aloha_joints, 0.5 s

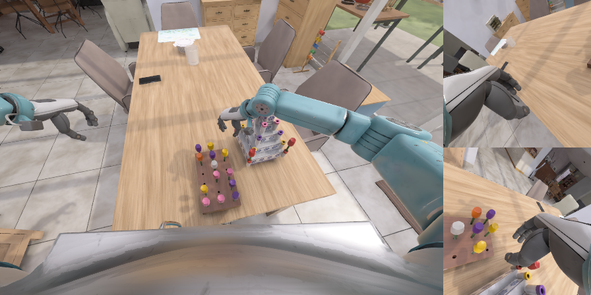R joints 65 31 -76 96 59 -54 11, 492 -46 200, 0 0 -100, 60 80 0, 37, tips 15 21 124, 21 73 125, 4 73 125. L joints 52 93 -52 123 71 -53 32, 419 401 319, 0 0 -100, -99 10 0, 41, tips 15 -19 124, 21 -75 126, 4 -75 125. Torso joints 388. Base. Head -2 57. Camera 112 -2 671, 54 -2 -84, -4 -100 0
[0.907, 1.621, -0.910, 2.144, 1.234, -0.917, 0.555, 0.43, 0.015, -0.019, 0.124, 0.021, -0.075, 0.126, 0.004, -0.075, 0.125, 1.142, 0.541, -1.331, 1.680, 1.028, -0.951, 0.193, 0.39, 0.015, 0.021, 0.124, 0.021, 0.073, 0.125, 0.004, 0.073, 0.125, 0.388, 0.000, 0.000, 0.000, -0.035, 0.999]

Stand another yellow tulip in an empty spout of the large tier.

[0.907, 1.621, -0.910, 2.144, 1.233, -0.917, 0.556, 0.44, 0.015, -0.019, 0.124, 0.021, -0.076, 0.126, 0.004, -0.076, 0.125, 1.019, 0.536, -1.375, 1.801, 0.813, -0.945, 0.360, 0.39, 0.015, 0.020, 0.124, 0.021, 0.073, 0.125, 0.004, 0.073, 0.125, 0.388, 0.000, 0.000, 0.000, -0.036, 0.999]
